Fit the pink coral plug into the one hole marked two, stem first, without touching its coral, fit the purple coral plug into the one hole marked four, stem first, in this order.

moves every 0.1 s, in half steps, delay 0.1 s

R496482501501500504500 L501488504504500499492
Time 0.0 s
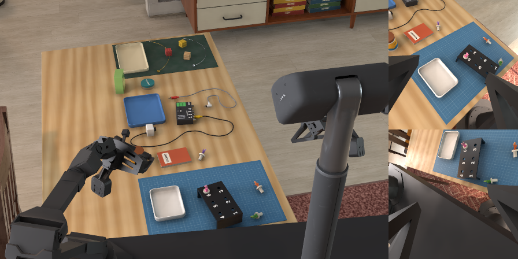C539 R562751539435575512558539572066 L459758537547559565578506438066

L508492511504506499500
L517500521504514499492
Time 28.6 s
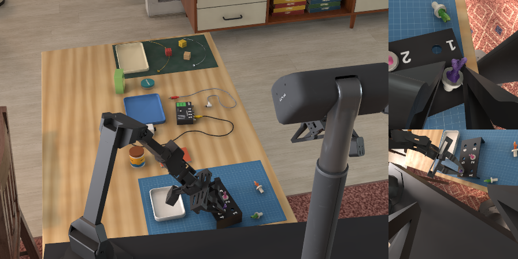C539 R562751539435575512558539572066 L514819542563577496487505401018

L492504500496496478500
L492506502496498478500
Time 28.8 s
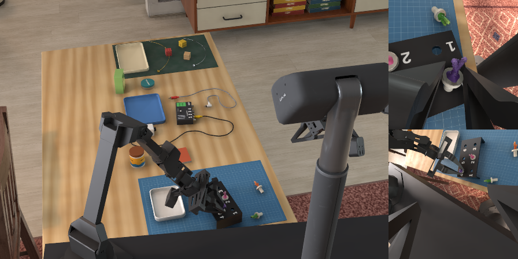C539 R562751539435575512558539572066 L514819542567574495488505401018

L492506502496498480500
L492506502497498484500
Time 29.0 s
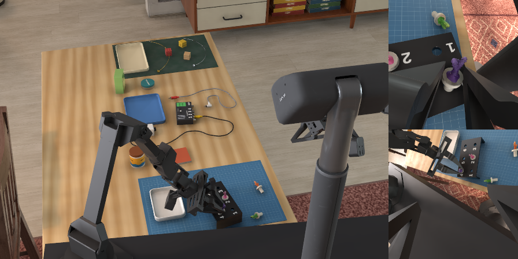C539 R562751539435575512558539572066 L513819542572569495488505401018

L492506502498498490500
hold
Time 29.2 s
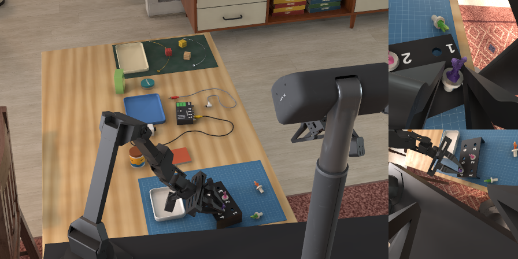C539 R562751539435575512558539572066 L513819542575566494488505401018

hold
L499500506500498498500
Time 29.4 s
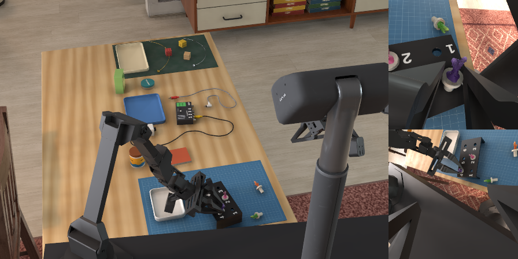C539 R562751539435575512558539572066 L513819542576565494488505401018

L504496509
L504498511501498494500
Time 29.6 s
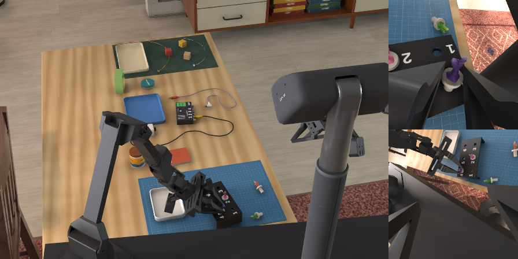C539 R562751539435575512558539572066 L513819542576564494489504401018

L504504511500500492500
L504508511500500490500
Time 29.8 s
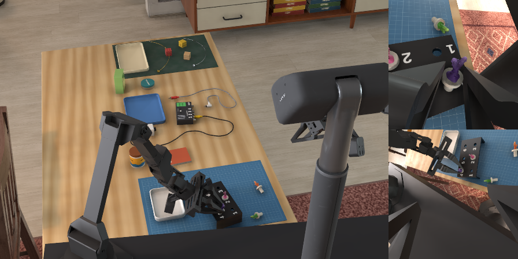C539 R562751539435575512558539572066 L513819542577563494489504401018

L504512509
L504516509
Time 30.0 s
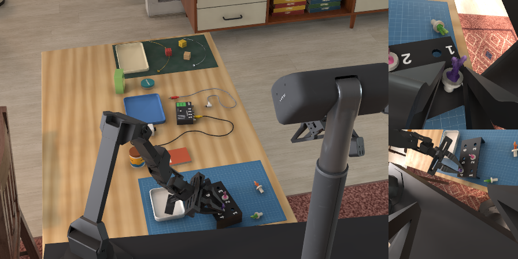C539 R562751539435575512558539572066 L513819542579561493488503401019

L504518509
hold
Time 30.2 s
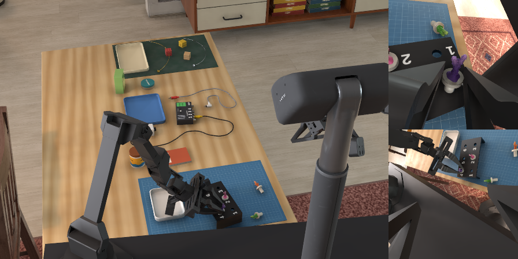C539 R562751539435575512558539572066 L513819542580559493488503401019

hold
L500512508
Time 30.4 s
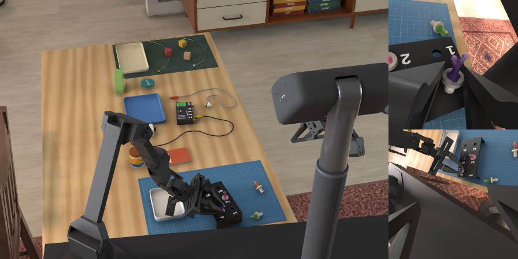C539 R562751539435575512558539572066 L514820542580559493488503401019

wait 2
L496510503500498502500
L494510499498498502500
L492504500500498500500
L493498504502498500500
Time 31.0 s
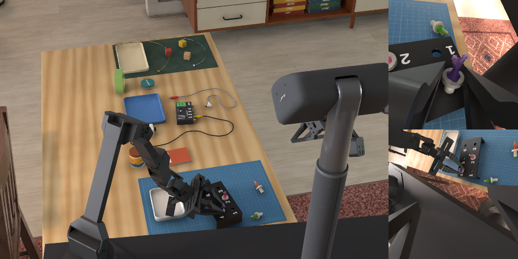C539 R562751539435575512558539572066 L514820542580559492488503401019

L491498504
L491500504
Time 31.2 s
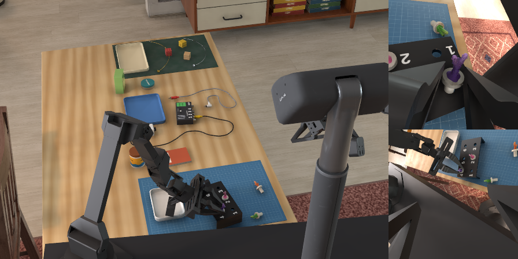C539 R562751539435575512558539572066 L514820542581559493489503401019

L489500504
hold
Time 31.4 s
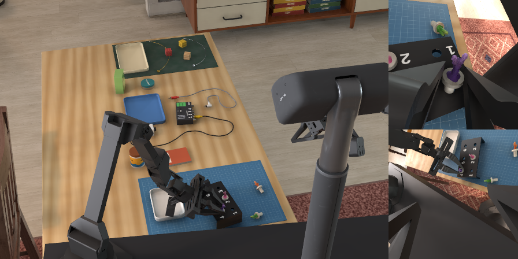C539 R562751539435575512558539572066 L514820541581559493489503401019

L489502504
hold
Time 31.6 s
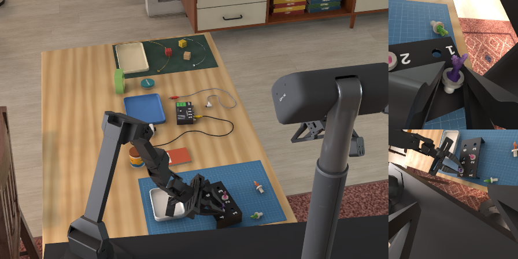C539 R562751539435575512558539572066 L513820541581558493489504401019

hold
L492500502502500502506
L494498499
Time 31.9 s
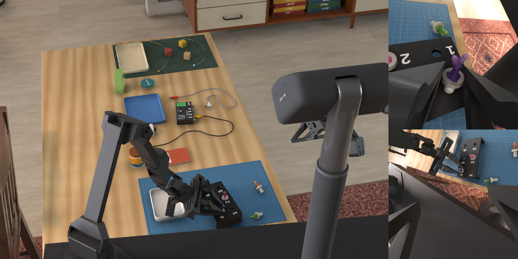C539 R562751539435575512558539572066 L513820541581558493489504401019

L492498502
L488498502500498500500
L486500503
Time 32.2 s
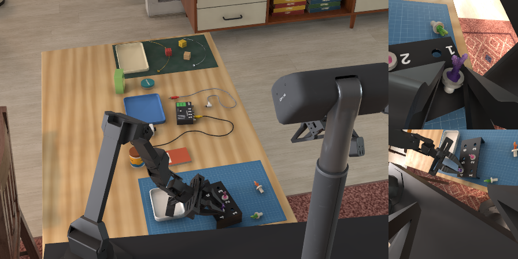C539 R562751539435575512558539572066 L513820541581558493489504401019

L484502503
L485502505
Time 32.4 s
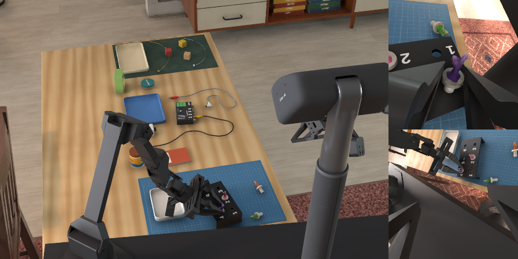C539 R562751539435575512558539572066 L513820541581558493489504401019

L489500504502500500500
hold
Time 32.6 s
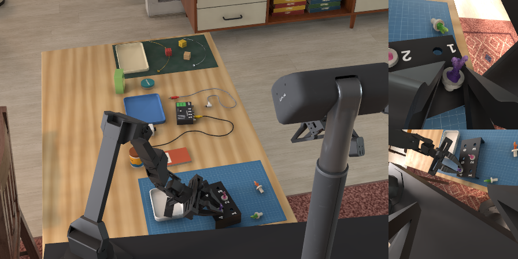C539 R562751539435575512558539572066 L512820541581559493489504401019

hold
hold
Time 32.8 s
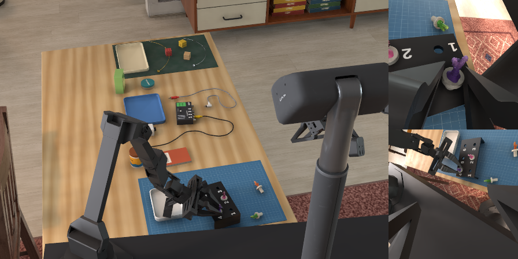C539 R562751539435575512558539572066 L512821541581559493489504401019

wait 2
L498496502
L498498502
L497500505502498500500
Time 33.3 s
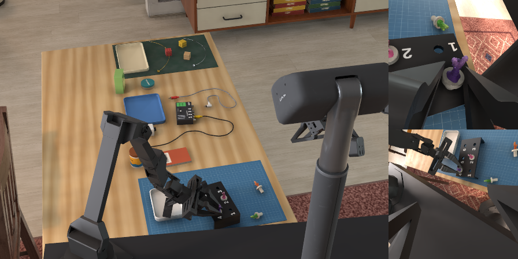C539 R562751539435575512558539572066 L511821541581559493488504401019

L495502503
hold
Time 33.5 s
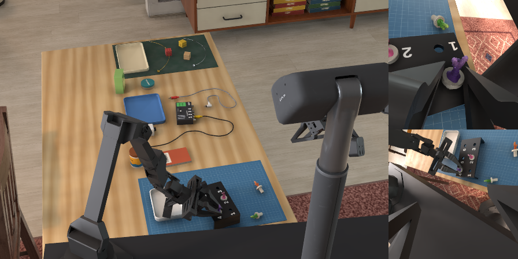C539 R562751539435575512558539572066 L511821541581559493489504401019

L495500503
hold
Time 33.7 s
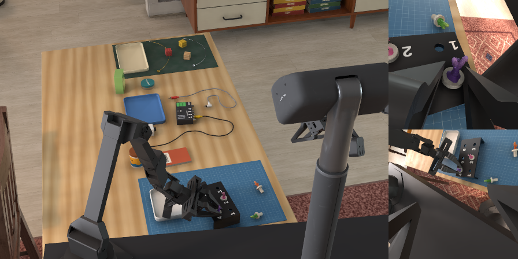C539 R562751539435575512558539572066 L511822541581559493489504401019

hold
L496498503500500500513
hold
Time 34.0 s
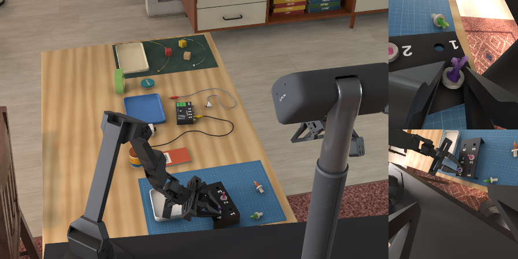C539 R562751539435575512558539572066 L511822541580559493489504401019

hold
hold
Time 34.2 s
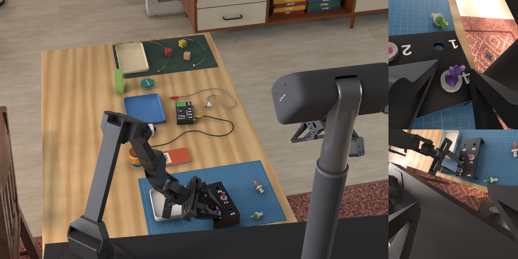C539 R562751539435575512558539572066 L511822541580559493488504401032

L499488506502498498500
L502476510504498497500
L504468509
L504466509
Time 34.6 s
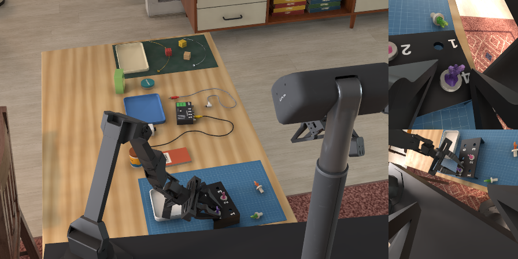C539 R562751539435575512558539572066 L511822541580559493488504401032

L504466511505498495500
hold
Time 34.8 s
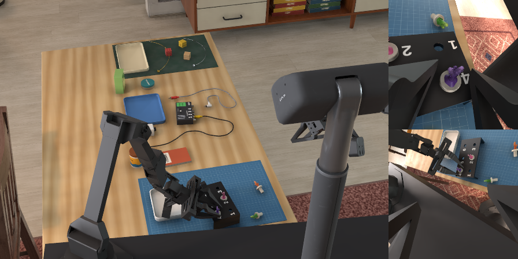C539 R562751539435575512558539572066 L511821541580559493489504401032

hold
hold
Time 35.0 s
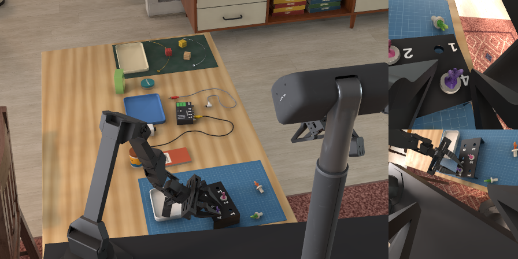C539 R562751539435575512558539572066 L511820541580559493489504401032

L502466508
L496454509504498497512
L486430511
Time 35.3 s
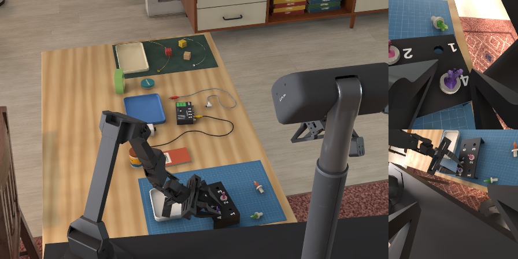C539 R562751539435575512558539572066 L511820541581559493489504401032

L472410514504498497523
L456390515505498497500
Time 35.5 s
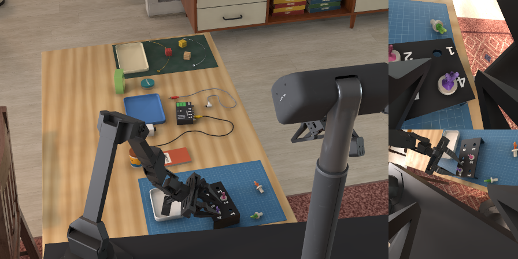C539 R562751539435575512558539572066 L510817541580559493489503401044

L446378515
L445386511
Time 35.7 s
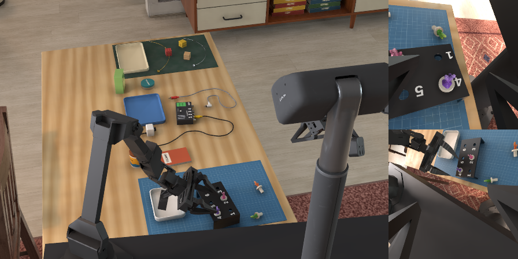C539 R562751539435575512558539572066 L507810542580559494490503401066

L453404508
L468434503
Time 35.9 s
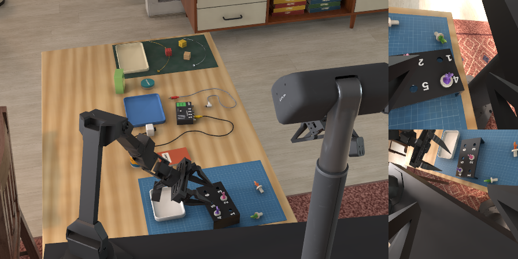C539 R562751539435575512558539572066 L503802543581559494490503401066

hold
L492474502504500497500
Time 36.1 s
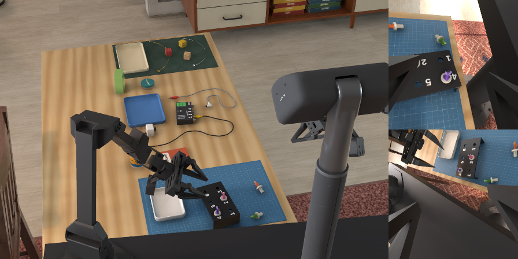C539 R562751539435575512558539572066 L500797543581559494490504401066

hold
L499482504
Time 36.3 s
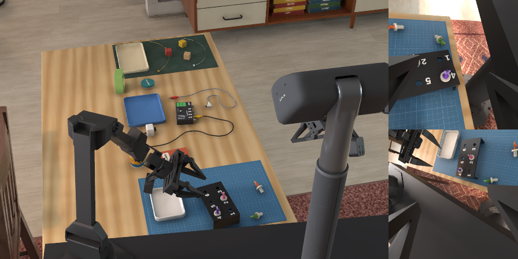C539 R562751539435575512558539572066 L499796543581559494490504401066

hold
hold
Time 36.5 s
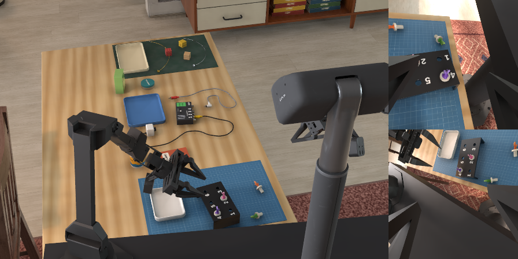C539 R562751539435575512558539572066 L499796543581559494490504401066

hold
hold
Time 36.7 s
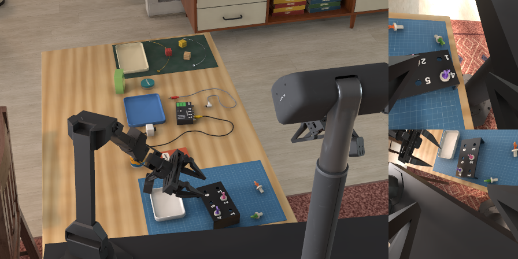C539 R562751539435575512558539572066 L499796543581559494490504401066

hold
hold
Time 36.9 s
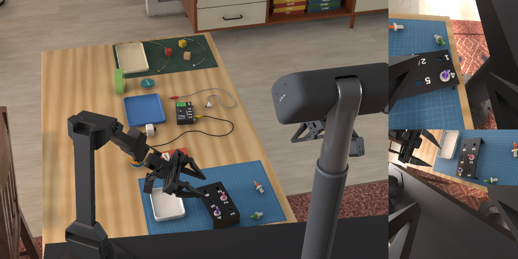C539 R562751539435575512558539572066 L499796543581559494490504401066

hold
hold
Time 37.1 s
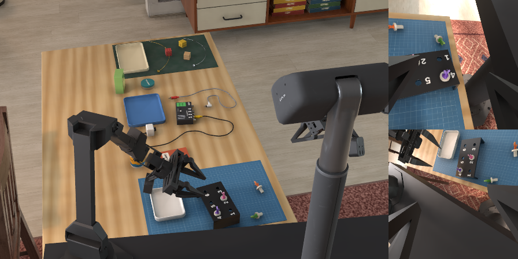C539 R562751539435575512558539572066 L499796543581559494490504401066

done
